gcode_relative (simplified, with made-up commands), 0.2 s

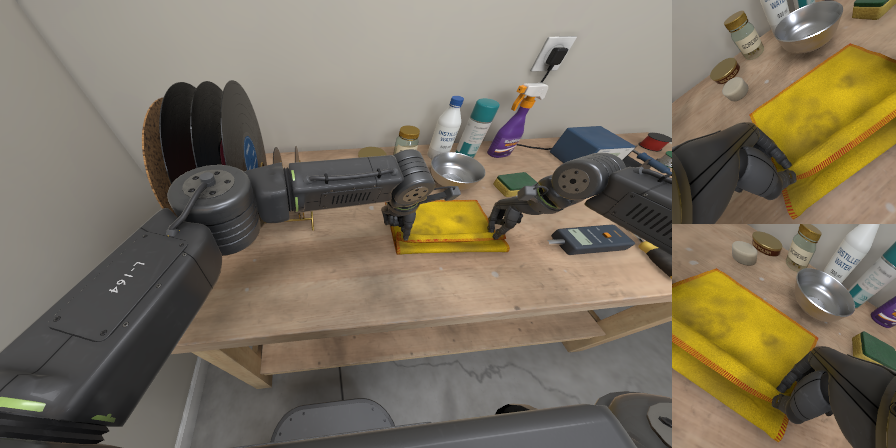R 449 -419 26, -31 20 -93, 94 -8 -34, 0, tips 12 33 103, 14 47 104, 5 38 54, -9 36 48, -19 35 43. L 468 -207 26, -35 -14 -92, -94 8 34, 0, tips 13 -34 103, 14 -48 104, 5 -38 53, -9 -36 48, -19 -35 43. Camera 132 -11 467, 66 -6 -75, -10 -100 0

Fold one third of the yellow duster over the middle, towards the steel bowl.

T1 G91 G1 X1.3 Y0.0 Z0.8 A0.0 B0.0 C0.0 S15.1
T1 M100 (thumb) -3.1 -29.6 8.9
T1 M100 (index) -4.5 28.9 9.2
T1 M100 (middle) 0.0 -1.0 4.7
T1 M100 (ring) 0.5 -1.2 4.3
T1 M100 (little) 0.5 -1.8 3.3
T2 G91 G1 X0.8 Y-0.6 Z1.2 A0.0 B0.0 C0.0 S14.6
T2 M100 (thumb) -2.5 29.6 9.2
T2 M100 (index) -3.9 -29.0 10.1
T2 M100 (middle) 0.0 1.8 4.8
T2 M100 (ring) 1.1 2.2 5.3
T2 M100 (little) 0.8 1.1 4.1
